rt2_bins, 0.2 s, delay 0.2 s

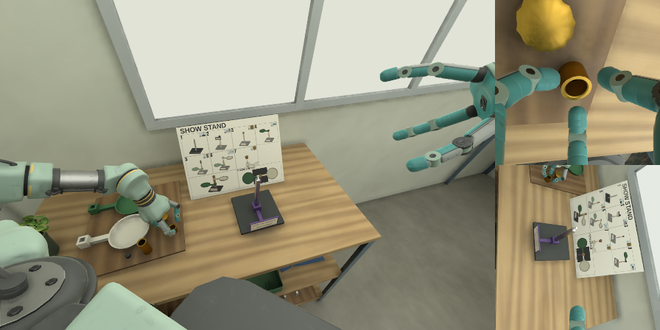R 465 -72 1352, -9 84 -54, 95 24 20, 142, tips 0 -82 147, 71 41 147, -71 41 147. L 324 440 894, 9 -21 -97, 99 -11 12, 37, tips 0 28 146, 22 -13 145, -23 -13 145. Base. Head 25 42. Camera 102 37 1519, 67 31 -67, 42 -91 0

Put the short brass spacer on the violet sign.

0 128 128 128 128 128 128 0 128 128 128 128 128 128 128 128 128 128 128 128 128 128 128 179 128 128 128 128 128 128 128 128 128 128 128 128 128 128
